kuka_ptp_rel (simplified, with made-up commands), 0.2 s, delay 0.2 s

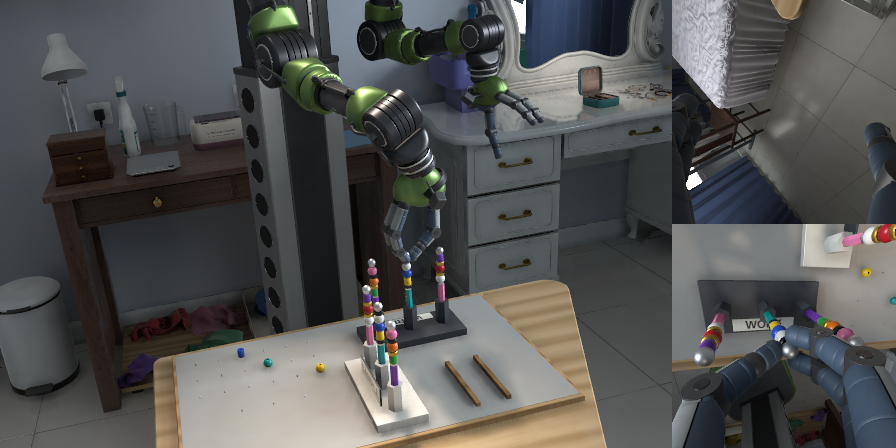R joints 4 24 62 26 -81 97, 607 -242 172, -6 -23 -97, -24 -94 24, 1, tips 0 -9 145, 12 9 147, -12 10 146. L joints 0 -18 119 -2 -100 -3, 438 224 246, 65 0 -76, -75 6 -65, 126, tips 0 75 145, 12 -74 147, -12 -74 147. Torso joints 820. Base. Camera 1452 -957 670, -77 52 -37, 59 81 -9

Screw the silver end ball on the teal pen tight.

R: PTP_REL {A1 -0.44, A2 -0.27, A3 0.40, A4 -8.11, A5 4.82, A6 21.55}
R: GRIP(0.0)
